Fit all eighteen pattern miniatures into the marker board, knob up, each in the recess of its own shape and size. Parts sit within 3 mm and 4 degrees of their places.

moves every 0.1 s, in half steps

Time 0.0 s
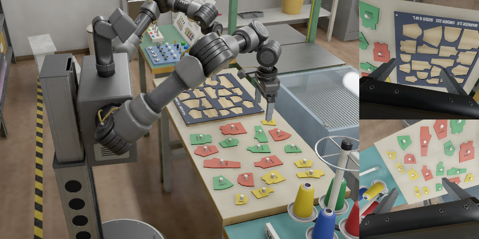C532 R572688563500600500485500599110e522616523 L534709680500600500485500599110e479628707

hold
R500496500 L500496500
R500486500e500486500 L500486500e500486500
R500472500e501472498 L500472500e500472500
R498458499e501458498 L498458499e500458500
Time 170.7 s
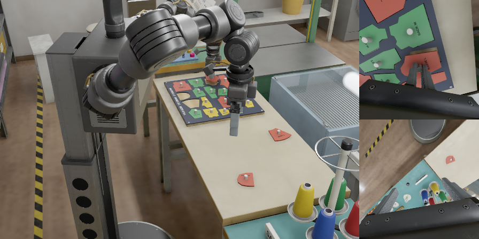C532 R538651487500600500523500597110e489575448 L541746746500600500533500594011e493645722

L499518513
L500512503500498500500
L500504500
hold
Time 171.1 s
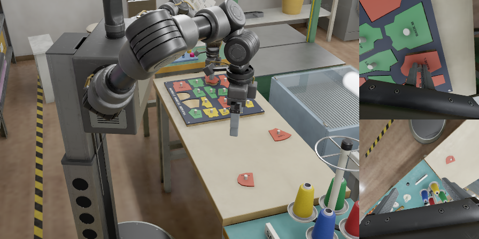C532 R538651487500600500522500597110e489576448 L541748747500600500532500595011e495646721

hold
hold
L499506499
L499514499
L499516501
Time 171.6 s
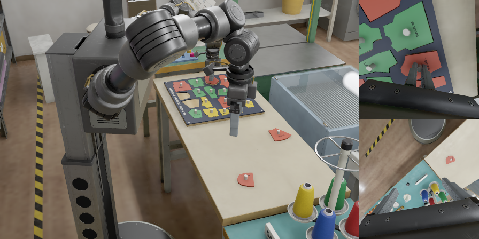C532 R538651487500600500523500597110e489576448 L541750747500600500532500595011e495647721

L500512500
L500510500
L500508500
L500506500
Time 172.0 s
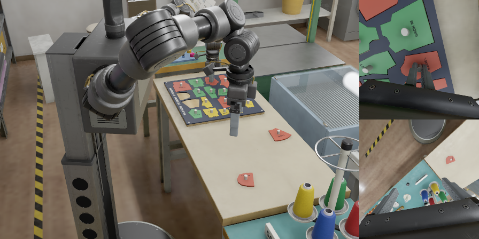C532 R538651487500600500523500597110e489576448 L541752747500600500532500595011e496648721

hold
hold
L500502500
hold
L500502500500500500521
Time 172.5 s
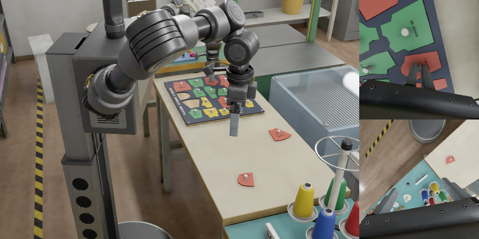C532 R538651487500600500523500597110e489576448 L541752747500600500532500595011e496648721

hold
hold
hold
L501496501
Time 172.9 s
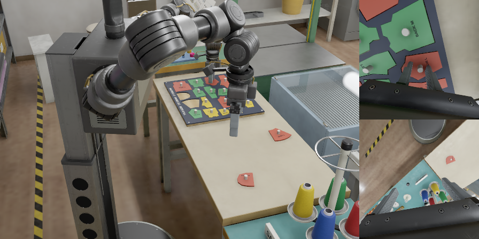C532 R538651486500600500523500597110e489576448 L541752747500600500532500595032e496648721

L500488500
L504474490500502500500
L514460471
L529462447500504500500
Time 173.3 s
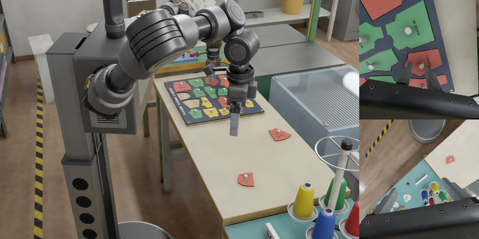C532 R538651487500600500522500597110e489576448 L542748745500600500532500595032e494646722

L544474420500504500500
L553490401500506500500
L559496393500506500500
L555500394499506501500e550496476
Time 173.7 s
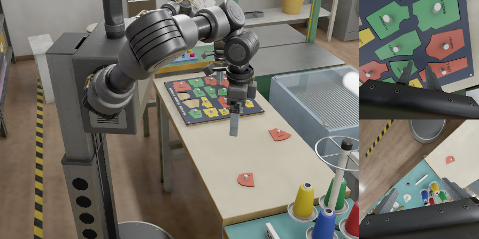C532 R538651487500600500523500597110e489576448 L552744727500600500536500593032e499645720

L555500394499506501500e555492469
L555500394500506500500
L556500396500506500500
L557498394499506499500
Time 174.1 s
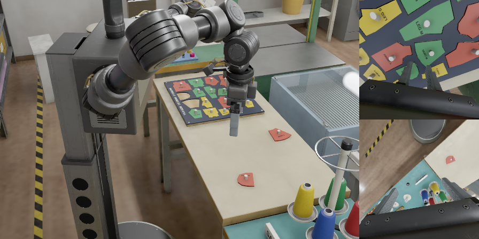C532 R538651487500600500523500597110e489576448 L563744706500600500540500592032e511644713

L556500396500506500500
L555500394500506500500
L553500396500508500500
L555498397
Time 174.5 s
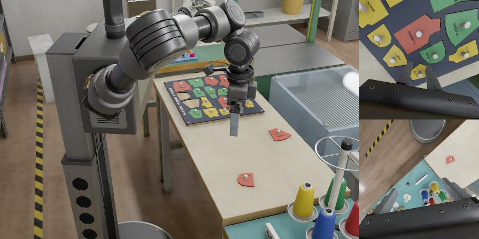C532 R538651487500600500523500597110e489576448 L572744688500600500543500590032e524646703

L556500396500506500500e569504428
L556500396500506500500e566500422
L556500396500508500500
L555500394
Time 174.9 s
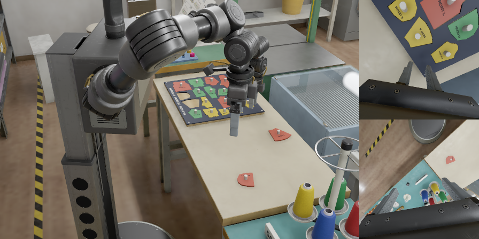C532 R538651487500600500523500597110e489576448 L585744665500600500548500588032e537646688

L555500394500506500500
L556500396499506499500
L556498396499506499500
L553500401500506500500
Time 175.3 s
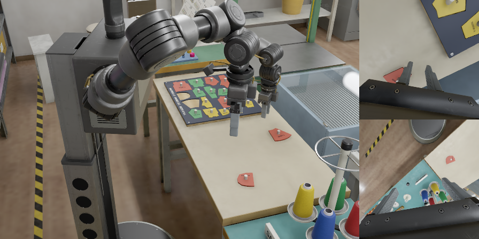C532 R538651487500600500523500597110e489576448 L596745644500600500551500586032e547649669

L549502406500506500500
L541508420500506500500
L533516437
L523520456
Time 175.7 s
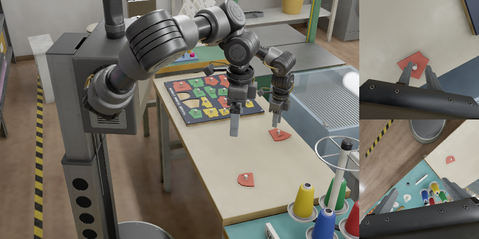C532 R538651486500600500523500597110e489576448 L604746627499600500554500584032e552652648

L514518477
L505514491
hold
hold
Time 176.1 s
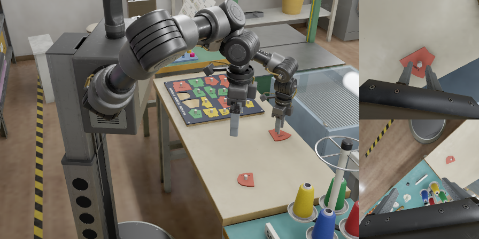C532 R538651487500600500522500597110e489576448 L606749624500600500554500584032e553655641

hold
hold
L500510500
L501522501
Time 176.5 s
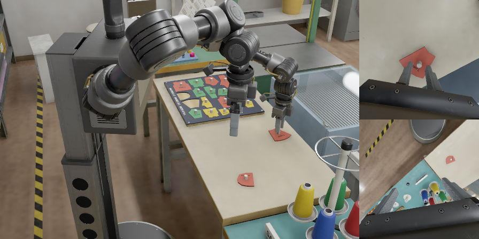C532 R538651487500600500523500597110e489576448 L606750624500600500554500584032e553655641

L500528500500502500500
L500524500
L499516501
L500508500500500500468
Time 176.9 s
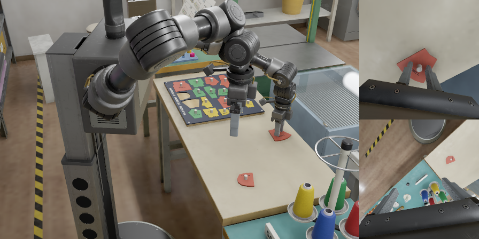C532 R538651487500600500523500597110e489576448 L606754624500600500555500584032e552659639

L500504500
hold
hold
hold
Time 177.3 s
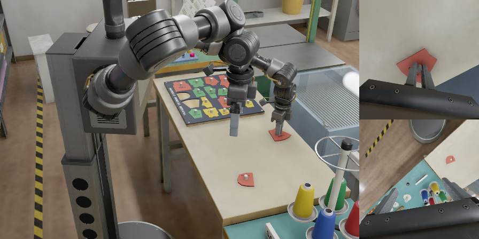C532 R538651487500600500523500597110e489576448 L606755624500600500555500584012e552660638

hold
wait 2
L500492500
L499480501
L493458504500506500500e505456538
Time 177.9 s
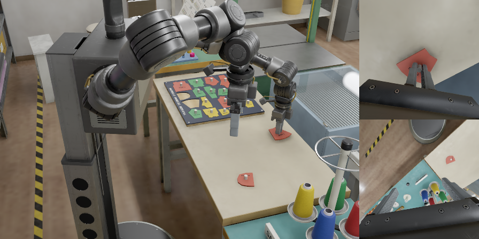C532 R538651487500600500523500597110e489576448 L606753624500600500555500584012e552658639

L486446509500514500500
L473450519500526500500
L465464525500534500500
L460478528500540500500
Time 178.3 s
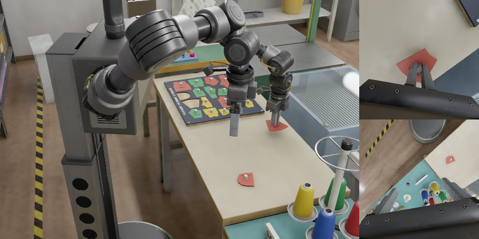C532 R538651487500600500522500597110e489576448 L601743628500600500570500572012e552648652

L461490526500542500500
L460496528499542501500
L461498526499540501500
L460500528500540500500
